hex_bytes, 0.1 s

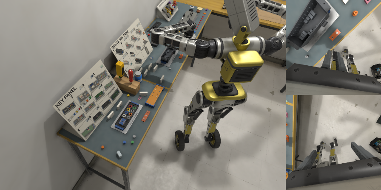R 754 827 1293, 0 100 0, 100 0 9, 110. L 356 988 1258, 0 100 0, 100 0 9, 16. Base. Camera 1960, 1 78 62, 100 -2 0

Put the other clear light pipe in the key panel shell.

800800800800800800000800800800800800800DBE98F7FB7B5
